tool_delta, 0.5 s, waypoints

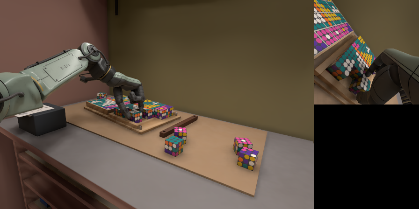R -78 236 694, 34 93 -12, 66 -14 74, 29, tips 19 23 149, 20 89 150, 8 53 82, -13 50 73. Base. Camera 296, 1 28 96, 100 -4 0

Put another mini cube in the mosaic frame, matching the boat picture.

R499512498471501510501t500499500i499500500m499499507r500499506 B500500500
